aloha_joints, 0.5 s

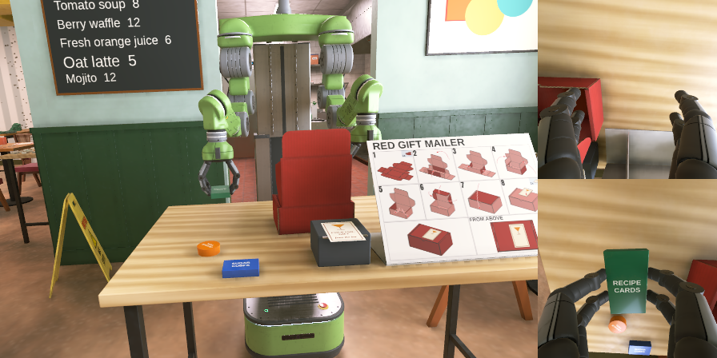R joints 9 -23 73 60 56 -143 -48, 462 -263 112, 0 -1 -100, -8 100 -1, 50, tips 18 -33 146, 18 33 146, -18 33 146, -18 -33 146. L joints 0 -31 81 64 62 -150 -27, 442 197 140, 1 -1 -100, -2 100 -1, 126, tips 18 74 147, 18 -74 147, -18 -74 147, -18 74 147. Torso joints 719. Base. Camera 1500 -174 368, -97 6 -22, 7 100 -4
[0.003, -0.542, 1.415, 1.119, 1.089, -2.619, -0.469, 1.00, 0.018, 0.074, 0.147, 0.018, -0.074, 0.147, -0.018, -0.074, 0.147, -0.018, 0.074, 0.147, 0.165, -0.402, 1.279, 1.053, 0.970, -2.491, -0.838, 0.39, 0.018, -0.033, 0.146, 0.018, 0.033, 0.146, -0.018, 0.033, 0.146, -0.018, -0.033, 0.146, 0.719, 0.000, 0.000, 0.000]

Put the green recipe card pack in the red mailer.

[0.003, -0.540, 1.413, 1.119, 1.089, -2.617, -0.470, 1.00, 0.018, 0.074, 0.147, 0.018, -0.074, 0.147, -0.018, -0.074, 0.147, -0.018, 0.074, 0.147, -0.164, -0.515, 1.428, 0.997, 0.960, -2.469, -0.503, 0.27, 0.018, -0.010, 0.139, 0.018, -0.001, 0.134, -0.018, -0.001, 0.134, -0.018, 0.001, 0.134, 0.719, 0.000, 0.000, 0.000]
